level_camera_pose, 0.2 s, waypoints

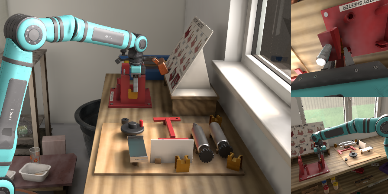R -34 590 1685, 0 100 0, -4 0 100, 27. Base. Camera 1459, 1 35 94, 100 -2 0
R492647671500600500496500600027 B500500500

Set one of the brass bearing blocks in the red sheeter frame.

R491648671500600500496500600037
